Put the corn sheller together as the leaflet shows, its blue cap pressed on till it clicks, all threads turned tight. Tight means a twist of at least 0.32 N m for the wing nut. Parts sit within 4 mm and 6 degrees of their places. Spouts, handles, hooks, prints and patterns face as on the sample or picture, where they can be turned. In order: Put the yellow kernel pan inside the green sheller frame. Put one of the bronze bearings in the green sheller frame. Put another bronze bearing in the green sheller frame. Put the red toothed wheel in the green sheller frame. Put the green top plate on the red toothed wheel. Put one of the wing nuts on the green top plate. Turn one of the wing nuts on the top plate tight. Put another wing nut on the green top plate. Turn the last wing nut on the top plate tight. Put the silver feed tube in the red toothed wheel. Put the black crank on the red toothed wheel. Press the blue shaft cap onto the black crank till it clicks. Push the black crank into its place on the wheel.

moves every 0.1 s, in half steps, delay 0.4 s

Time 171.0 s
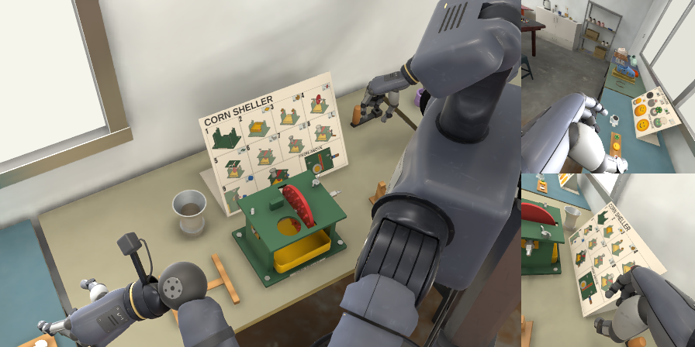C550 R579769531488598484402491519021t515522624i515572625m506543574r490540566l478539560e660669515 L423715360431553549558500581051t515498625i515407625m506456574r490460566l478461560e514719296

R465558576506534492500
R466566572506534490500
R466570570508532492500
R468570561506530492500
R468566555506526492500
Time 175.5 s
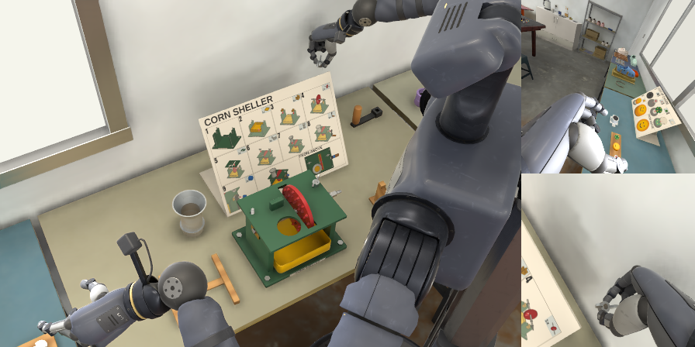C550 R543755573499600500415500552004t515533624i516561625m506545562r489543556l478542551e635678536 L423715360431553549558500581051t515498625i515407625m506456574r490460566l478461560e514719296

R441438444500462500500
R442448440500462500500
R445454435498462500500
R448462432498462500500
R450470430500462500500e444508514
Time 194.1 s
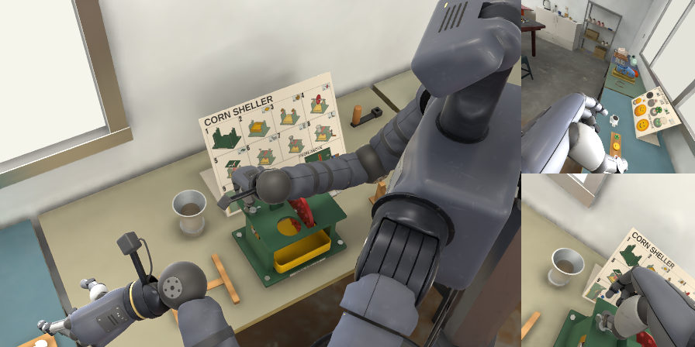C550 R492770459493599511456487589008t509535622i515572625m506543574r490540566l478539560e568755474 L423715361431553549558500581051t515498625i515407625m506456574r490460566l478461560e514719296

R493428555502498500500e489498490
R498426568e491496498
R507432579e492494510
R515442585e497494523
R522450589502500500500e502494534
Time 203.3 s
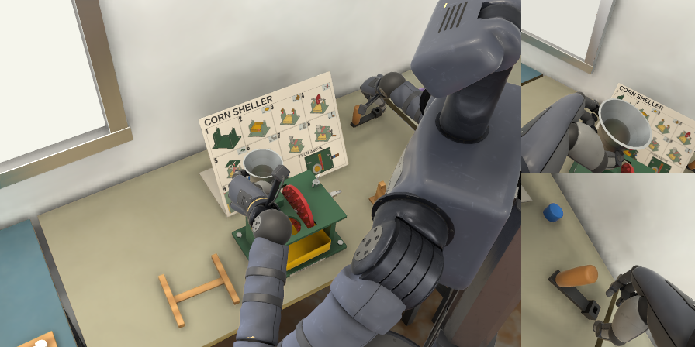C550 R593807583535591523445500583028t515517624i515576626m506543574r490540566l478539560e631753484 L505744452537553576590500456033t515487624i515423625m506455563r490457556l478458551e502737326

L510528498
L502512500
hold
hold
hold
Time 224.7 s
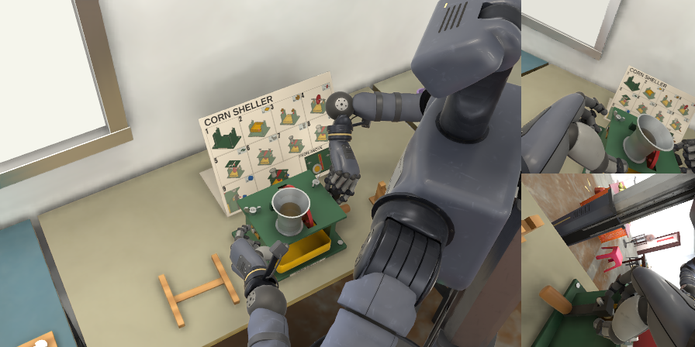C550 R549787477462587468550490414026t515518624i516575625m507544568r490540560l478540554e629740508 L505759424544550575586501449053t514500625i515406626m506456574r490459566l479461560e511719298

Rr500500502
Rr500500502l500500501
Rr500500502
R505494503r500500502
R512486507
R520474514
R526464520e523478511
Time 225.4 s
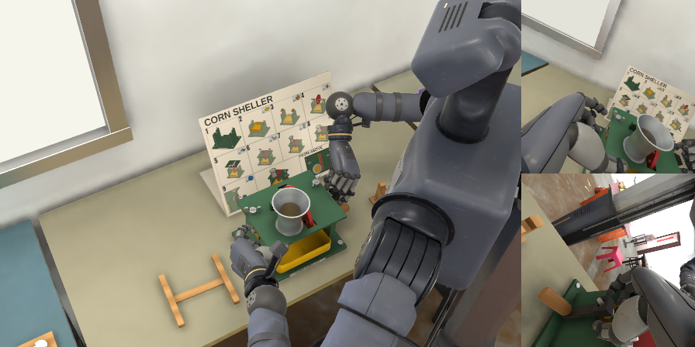C550 R549787477462587468550490414028t515517624i516576625m507544574r490540564l479539559e629740508 L505759424544550575586501449053t514500625i515406626m506456574r490459566l479461560e511719298

R526450520498504499500t500503500i500498500
R518432516497512495500t500510499i500491499m500500498r500500498l501501499
R510416514496520491500t500504500i500496500m499500500r501500500l501500500
R504404517493526487500t500499500i500502500
R504404524491530488500r500500501l500500501
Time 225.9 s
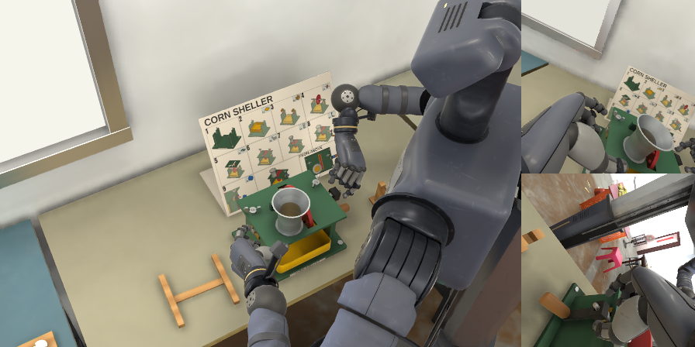C550 R554780481462587468549490414027t515517624i516576625m507544574r490540566l478539559e635735511 L505759424544550575586501449053t514500625i515406626m506456574r490459566l479461560e511719298

R503410528490534486500i499504500m500500501
R501418531490534486500t500498500
R502428534488534486500
R501438537488534486500
R499444539488534484500
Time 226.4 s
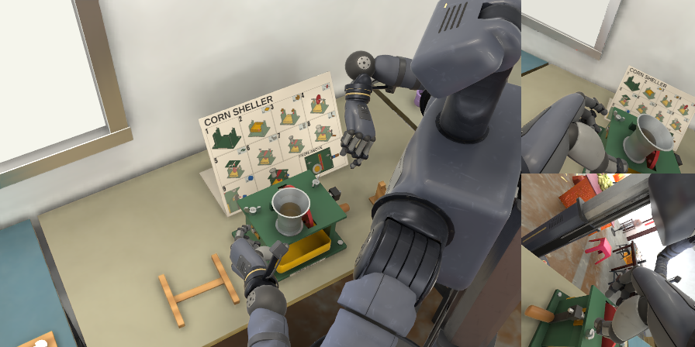C550 R557756486464589472527481406024t515520624i516574625m506544574r490540566l479539560e641726515 L505759424544550575586501449053t514500625i515406626m506456574r490459566l479461560e511719298

R500452541488534484500
R498458544488534486500
R498462544488534486500
R500466543488532486500
R500472543486532487500
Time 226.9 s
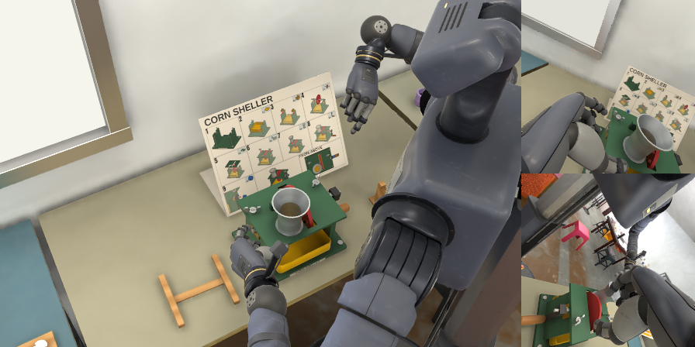C550 R557739495467591473497471404026t515519624i515575625m506543574r490540566l479539560e643723516 L505759424544550575586501449053t514500625i515406626m506456574r490459566l479461560e511719298

R499476546486532487500
R497480548486532487500
R497484548487534489500
R499486548487534489500
R501490547487532489500
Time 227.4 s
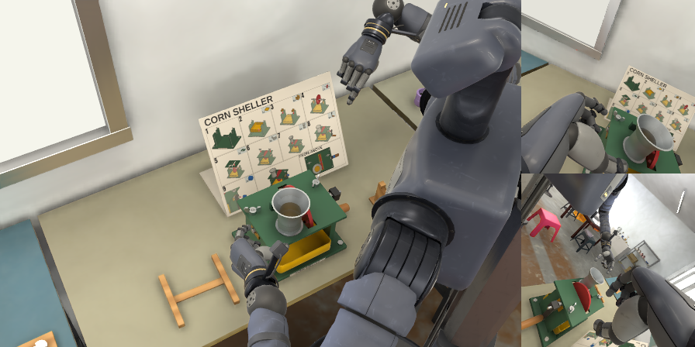C550 R557728508471592472460462417026t515519624i515575625m506543574r490540566l479539560e645721516 L505759424544550575586501449053t514500625i515406626m506456574r490459566l479461560e511719298

R499494548485532489500e508488500
R499496548485532489500
R500498549485532489500
R500502549485534489500
R499506548485534489500
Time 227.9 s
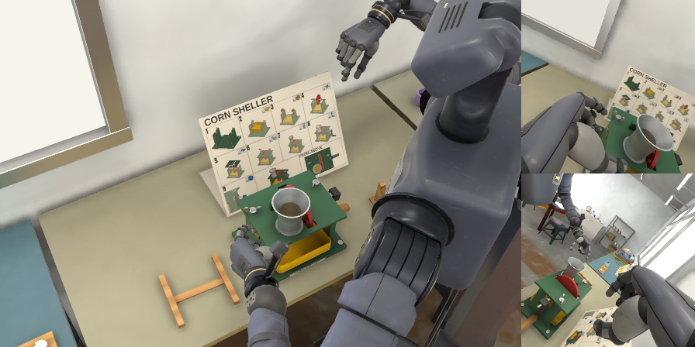C550 R557724520472591469435459437026t515519624i515575625m506543574r490540566l479539560e646720516 L505759424544550575586501449053t514500625i515406626m506456574r490459566l479461560e511719298

R499510548483532490500
R499512548484532492500
R501516547485532491500
R501520547484534492500e509496496
R499522548484534494500
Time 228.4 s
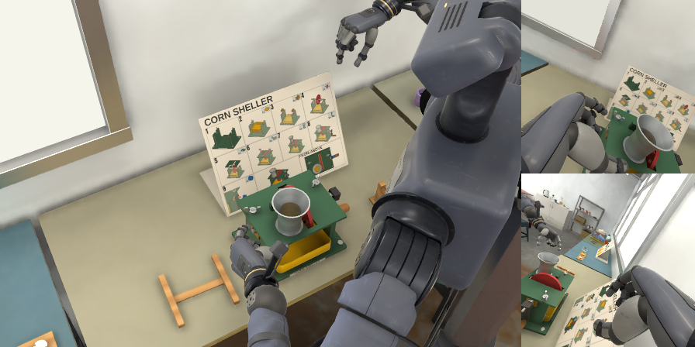C550 R557725535471588463414459471026t515519624i515575625m506543574r490540566l479539560e648718516 L505759424544550575586501449053t514500625i515406626m506456574r490459566l479461560e511719298

R501526547484532494500
R501530545484532494500
R501534545484534494500
R500538543484534496500
R500544541484534496500
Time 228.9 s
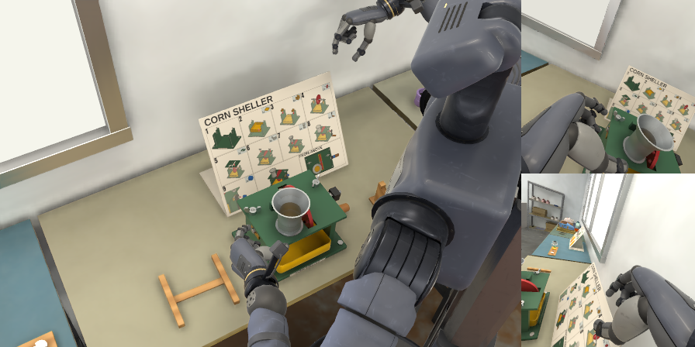C550 R556729547466585460407464502026t515519624i515575625m506543574r490540566l479539560e649718515 L505759424544550575586501449053t514500625i515406626m506456574r490459566l479461560e511719298

R502548541483534496500e502504493
R502554541483534496500e502504493
R501560539485532498500e498512492
R501566537485532498500e496518491
R500574535485534498500e494520491
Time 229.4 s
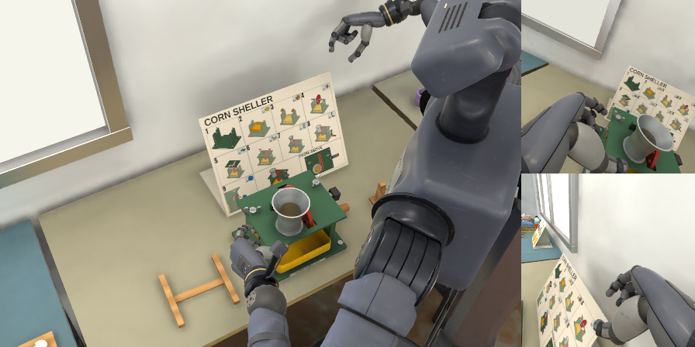C550 R556739559457580458411472537026t515519624i515575625m506543574r490540566l479539560e649720513 L505759424544550575586501449053t514500625i515406626m506456574r490459566l479461560e511719298

R499584531484534500500e491526488
R499592529485534499500
R500598527485534499500
R499604523485532499500
R498606517488530501500
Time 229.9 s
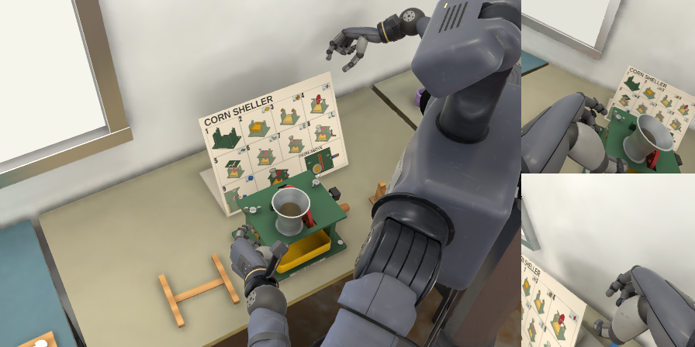C550 R556756570446575461427482566026t515519624i515575625m506543574r490540566l479539560e649723511 L505759424544550575586501449053t514500625i515406626m506456574r490459566l479461560e511719298

R499606513490526500500
R498602509492522500500
R497596505494520499500
R498578500494516499500
R500552502496510499500
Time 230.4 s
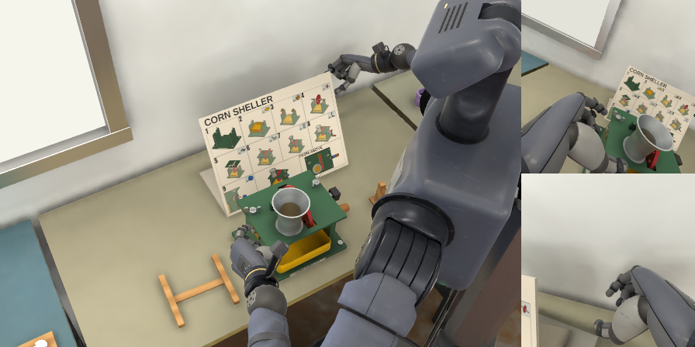C550 R555784577435569468451493587026t515519624i515575625m506543574r490540566l479539560e641734507 L505759424543550575586501449053t514500625i515406626m506456574r490459566l479461560e511719298

R500528502500506500500
R500510500
hold
hold
hold
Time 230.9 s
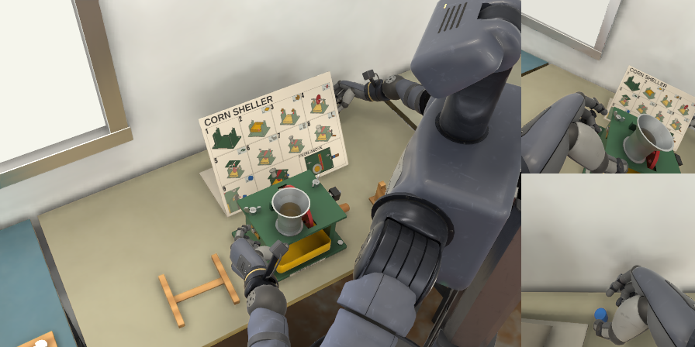C550 R555807579430567474465500594026t515519624i515575625m506543574r490540566l479539560e629745503 L505759424544550575586501449053t514500625i515406626m506456574r490459566l479461560e511719298

R496510499498500499500
R491520496
R486526493
R484530494t500504500i500497500
R486526495t500512500i500489500
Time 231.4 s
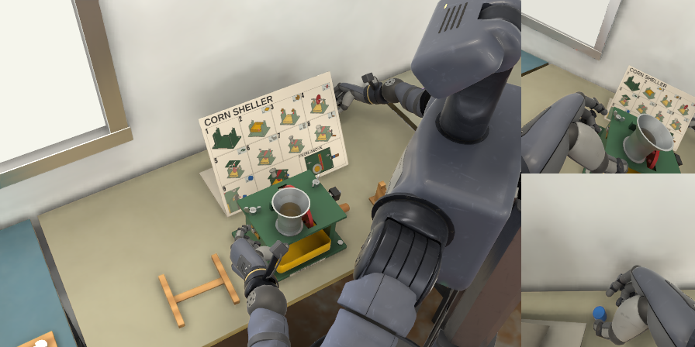C550 R555808579430567476467499594026t515519624i515575625m506543574r490540566l479539560e628746502 L505759424544550575586501449053t514500625i515406626m506456574r490459566l479461560e511719298

R489520497
R494512499t500511500i501489500
Rt500501500i500498500
Rt500506498i501493498m500500498r500500498l500500498
Rt501512496i502487496m500500497r500500497
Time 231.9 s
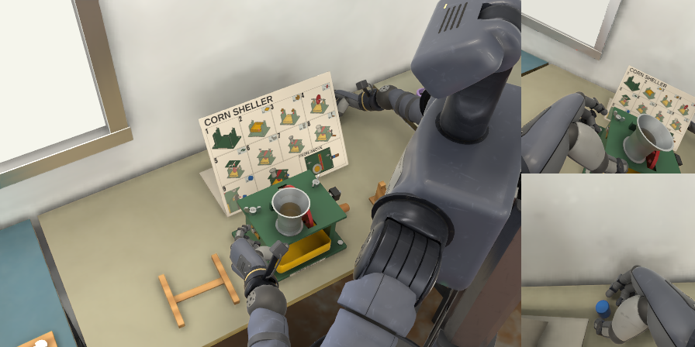C550 R551815577430567475467500594020t515523624i515572625m506543574r490540566l479539560e622748502 L505759424544550575586501449053t514500625i515406626m506456574r490459566l479461560e511719298

Rt501515495i502485495m500500497l501500497
Rt501516495i502484495m500500497r500500497
R500498498m500500497r500500497l501501497
R500490500m500500497e515492502
R500480500m500500497r500500497l500500498e523490503
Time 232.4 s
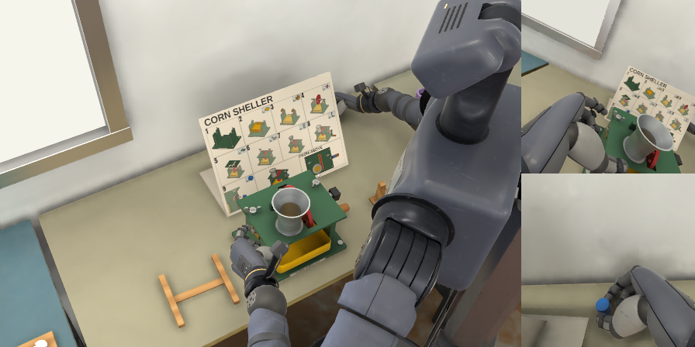C550 R550816577430567475467500594009t516530624i516564625m506544572r490540564l479539558e620749502 L505759424544550575586501449053t514500625i515406626m506456574r490459566l479461560e511719298

R502466500500502500500m500500497l500500498e531486501
R500458500e535484502
R500464500m500500497r500501497l500501498e530486503
R500476498t501513496i502487496m500500497l500501498e519490503
R500488498t500507498i501492498e511494502
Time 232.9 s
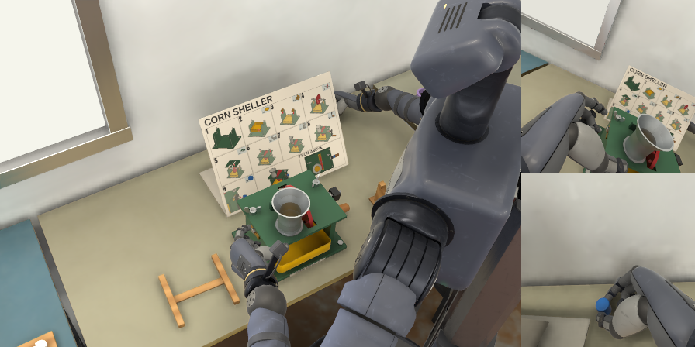C550 R550814577430567475467500594008t515530624i515564625m506544568r490540561l479540555e623748502 L505759424544550575586501449053t514500625i515406626m506456574r490459566l479461560e511719298

Rt500506499i501494499m500501498r500501499l500501499
Rm500501499r499502499
R500498500m500501500
hold
R500498500
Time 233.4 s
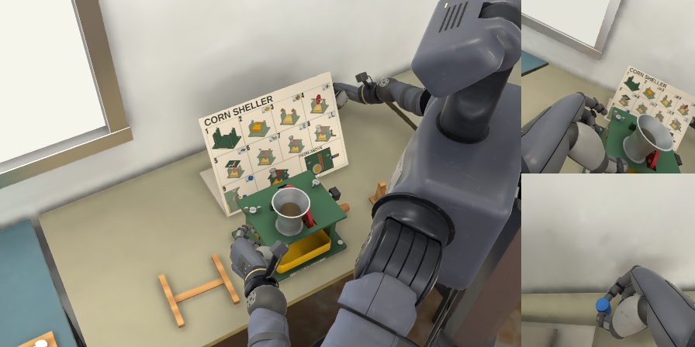C550 R550806577430567476468500595009t515530624i515564625m506544564r490541557l478541552e629744503 L505759424544550575586501449053t514500625i515406626m506456574r490459566l479461560e511719298

R500488500500498500500
R500470500502496500500
R500444500504492499500
R501420496506488499500
R501404494508484498500i501492498
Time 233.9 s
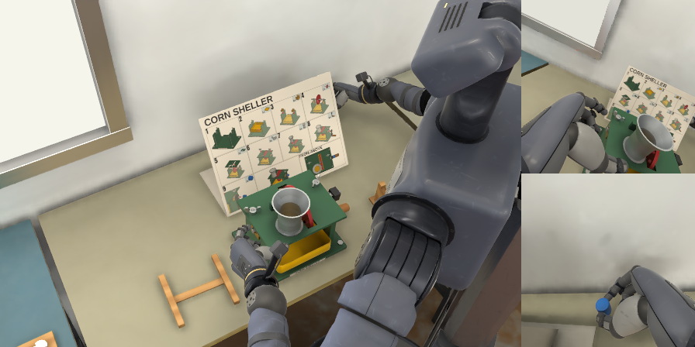C550 R550806577430567476467500595010t515530624i515565625m506545563r490543556l478542551e630744503 L505759424544550575586501449053t514500625i515406626m506456574r490459566l479461560e511719298

R500396492507482496500t501509497i501490497
R498394490507480496500t501511497i502489497e545434532
R497394488510478498500t501512496i502487496e538438528
R499394486512476497500t501514496i502486496
R502394481512474497500t501515496i502484495
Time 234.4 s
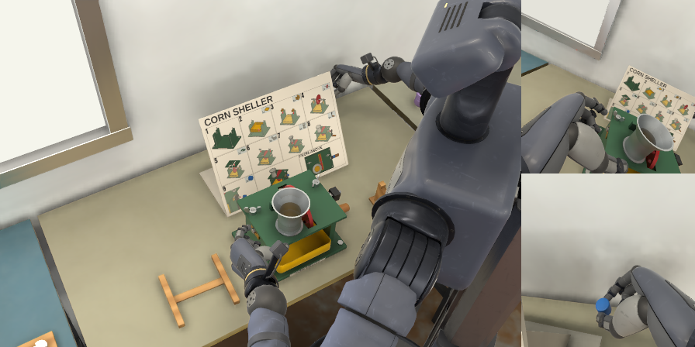C550 R551786576434570472458496590010t515530624i515564625m506545563r490543556l478542551e640735507 L505759424544550575586501449053t514500625i515406626m506456574r490459566l479461560e511719298

R501396477512472497500
R502398475514470497500t502516495i503483494
R501402471514468499500i503484495
R502408467514468499500e505474511
R502416467516466498500e503474512
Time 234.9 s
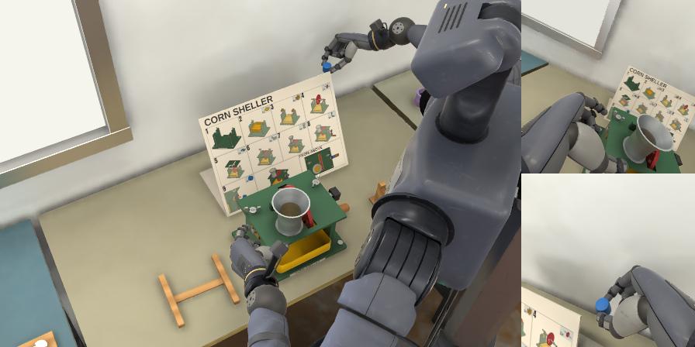C550 R551754571445576466436488576009t515530624i515563625m506545563r490543556l478542551e650718514 L505759424544550575586501449053t514500625i515406626m506456574r490459566l479461560e511719298

R502424465516466500500
R503432462515466501500
R505438460515466501500
R502444458515466502500
R502452458516466504500
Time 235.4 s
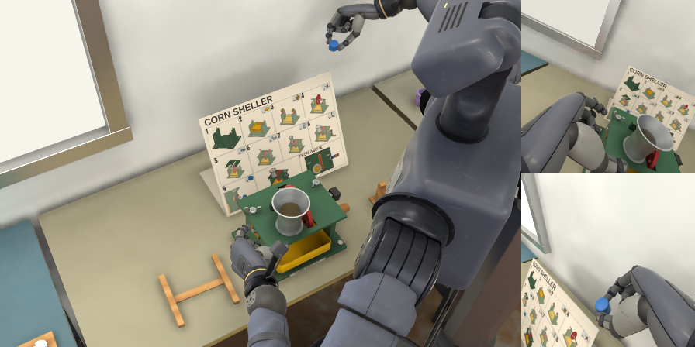C550 R552732563456582463418481554009t516531624i516564625m506545563r490543556l478542551e652712516 L505759424544550575586501449053t514500625i515406626m506456574r490459566l479461560e511719298

R504458458516466504500t501513496i501486495m500500499
R506462457514466505500t501508498i501491497l500500499e496490509
R506466455514466505500t501506498i501493498
R506474455514466507500m500500501l501500500
R506476455512466507500t500507498l501500501
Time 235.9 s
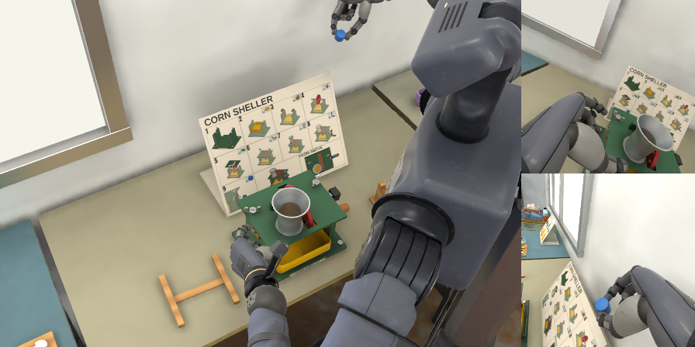C550 R553717551467587464406473521009t516531624i516564625m506545563r490543556l478542551e650710519 L505759424544550575586501449053t514500625i515406626m506456574r490459566l479461560e511719298

R507482453512466507500
R507486453513466509500
R507490453511466512500
R507494453511466512500
R507498453511468512500e500502498
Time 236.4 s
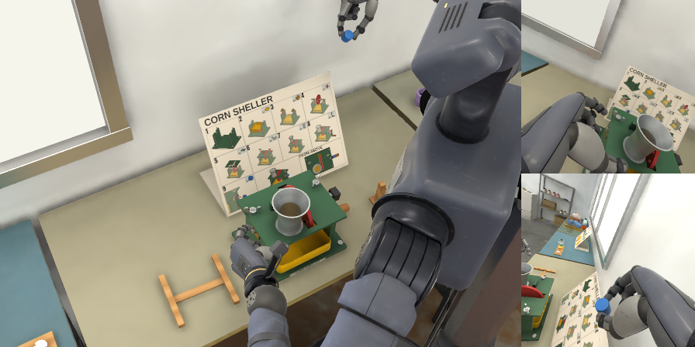C550 R555709539473590466407467486010t516530624i516564625m506545563r490543556l478542551e648709521 L505759424544550575586501449053t514500625i515406626m506456574r490459566l479461560e511719298

R507504455509468512500
R507508455509466512500
R507512453510466514500
R507516453508468515500
R507522453506468517500
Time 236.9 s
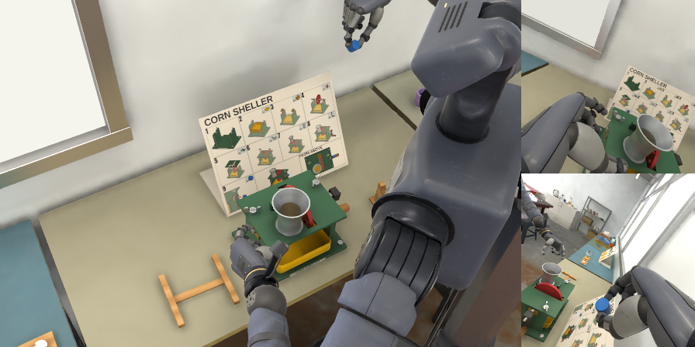C550 R557707526473591468420461454010t515530624i516564625m506545563r490543556l478542551e647711521 L505759424544550575586501449053t514500625i515406626m506456574r490459566l479461560e511719298

R507526455506468517500
R507532455506468517500
R508536457504468517500e501520487
R506542457502468518500e502520485
R506550457503470520500e499526480
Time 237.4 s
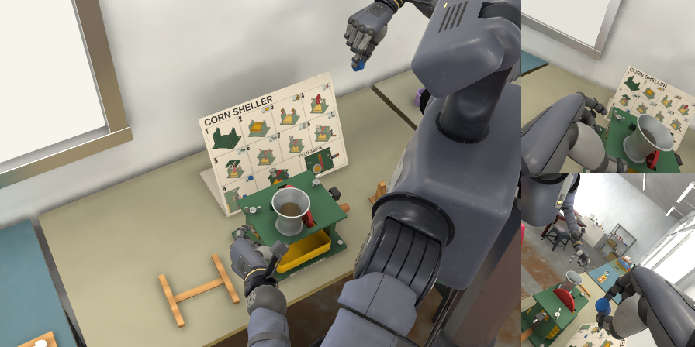C550 R559712513470590467445456429010t515530624i516564625m506545563r490543556l478542551e646715519 L505759424544550575586501449053t514500625i515406626m506456574r490459566l479461560e511719298

R506558459501470520500e499530478
R506566459501470520500e496532476
R503574462499470521500e494534475
R504582464497470521500t501509498i501492498e491534473
R502592467497472521500t501510498i501490498e492532475
